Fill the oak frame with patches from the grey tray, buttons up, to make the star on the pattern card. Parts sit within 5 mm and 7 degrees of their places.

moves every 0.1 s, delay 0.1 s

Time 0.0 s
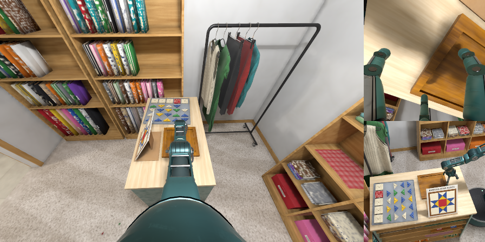C546 R497698358500600500498500600147t500416653i573542653m427542653e498615314

hold
R500501502501489500500t500506500i495497500m505497500
R500504505502471501500t500512500i490494500m510494500
R500503504501460501500t500511500i490494500m510494500
R500499502499459500500t500509500i491495500m509495500
R499497499497462499500t500506500i491495500m509495500
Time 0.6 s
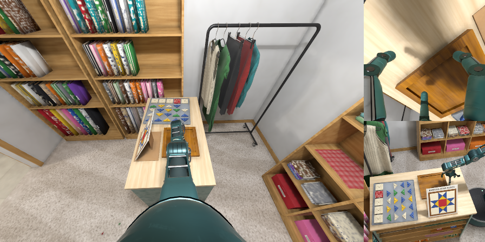C546 R497699359498600501456498590128t500428653i562536653m438536653e495615314

R499496499497466498500t500505500i491495500m509495500
R500496498498469499500t500505500i491495500m509495500
R500496498499472500500t500507500i491495500m509495500
R500496497500474500500t500508500i491495500m509495500
R499496498501475500500t500508500i490494500m510494500
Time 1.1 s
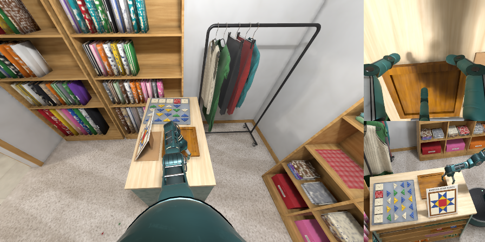C546 R497696358500600497414502550101t500437653i549529653m451529653e491624306

R499496498502475500500t500508500i490494500m510494500
R500497499502475501500t500508500i490494500m510494500
R501498499501475501500t500508500i490494500m510494500
R500497499501474500500t500509500i489494500m511494500
R500497499501473500500t500512500i490494500m510494500
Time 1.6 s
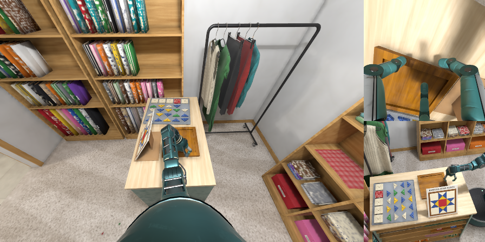C546 R497694358500600499400500505070t500450653i535520653m465520653e490634295

R500498499501472500500t500512500i495497500m505497500
R500498500500473500500t500513500i496498500m504498500
R500497500500473500500t500504499i494496498m506496498
R500497500500473501500t500514495i480489491m520489491
R500498500500473501500t500504500i500500499m500500499
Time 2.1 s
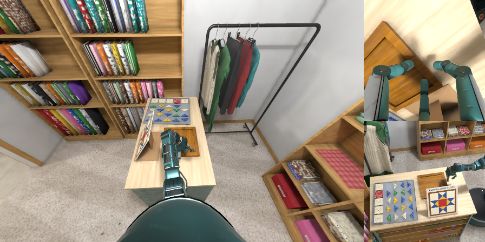C546 R497693358500600500410500456044t500465652i524514652m476514652e492641286

R500499500500473500500t500509498i493496497m507496497
R500499500501473500500t500498502i510506504m490506504
R500499500501480500500t500498501i507504503m493504503
hold
hold
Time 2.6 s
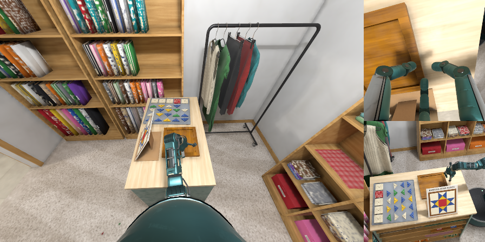C546 R497692358500600500437500422040t500471652i524514652m476514652e494644280

R500501500500500500500
hold
hold
R499499500
B500500499
B500500498
